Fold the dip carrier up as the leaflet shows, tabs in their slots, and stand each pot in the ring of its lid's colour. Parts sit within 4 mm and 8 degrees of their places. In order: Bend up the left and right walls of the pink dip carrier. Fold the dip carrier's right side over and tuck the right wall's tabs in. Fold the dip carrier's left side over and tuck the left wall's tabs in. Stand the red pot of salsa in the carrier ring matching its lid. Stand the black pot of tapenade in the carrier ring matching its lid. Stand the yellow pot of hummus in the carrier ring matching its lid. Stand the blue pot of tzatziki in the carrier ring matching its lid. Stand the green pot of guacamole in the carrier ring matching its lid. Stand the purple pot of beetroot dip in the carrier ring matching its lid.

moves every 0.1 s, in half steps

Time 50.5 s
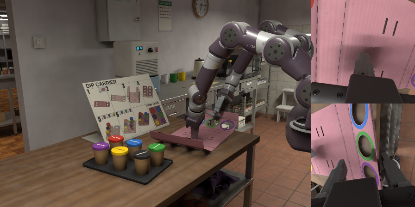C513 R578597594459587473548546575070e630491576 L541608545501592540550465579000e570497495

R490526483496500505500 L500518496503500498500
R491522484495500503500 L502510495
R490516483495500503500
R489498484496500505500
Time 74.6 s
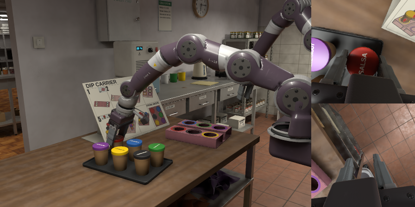C513 R611576600486596526588500547040e642471541 L459596506468593518549500587059e530506469

L506452503
L531444519500506500500
L558450539500510500500
L578466553500514500500
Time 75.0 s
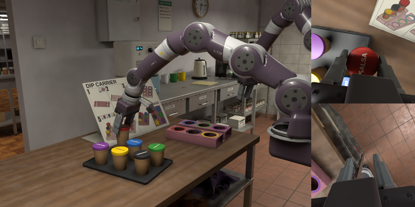C513 R611576600486596526588500547040e642471541 L466586512468593520553500585059e536498470

L584482561500516500500
L587490561500516500500
L587492561499516498500
L587492561499516498500
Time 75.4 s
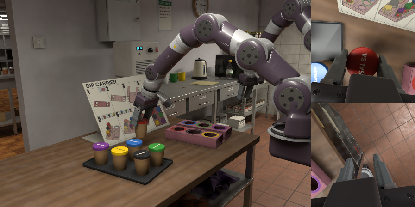C513 R611576600486596526588500547040e642471541 L484584526471593523563501578059e545491476

L586492560500516500500
L589492560502516499500
L589492560501516497500
L587492561499516498500
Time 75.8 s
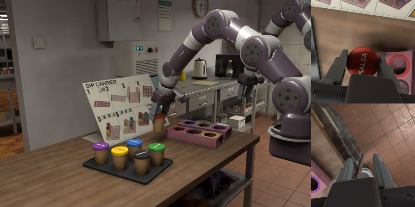C513 R611576600486596526588500547040e642471541 L502583540474593526571500570059e554488482

L586492560500516500500
L586492560502516499500
L582494557502516499500
L565502546500512500500
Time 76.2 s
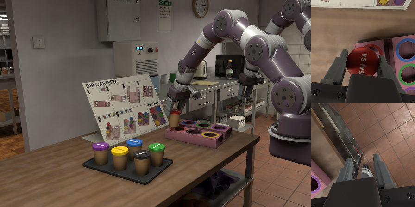C513 R611576600486596526588500547040e642471541 L519582554476593529579501562059e563487487

L544508530500508500500
L524506514
L508500502502502499500
hold
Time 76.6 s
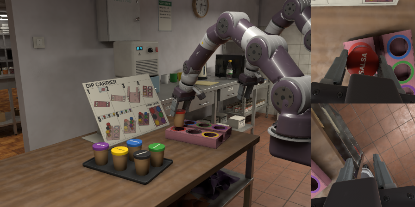C513 R611576601486596526588500547040e642471541 L524583557478593530580500560059e565489490

hold
hold
hold
L500516500
L501536502
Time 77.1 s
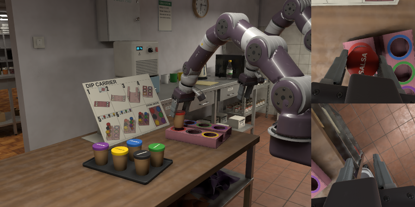C513 R611576600486596526588500547040e642471541 L524586557478593530580500560059e565489491

L500548500
L499548498
L501540497
L501528497
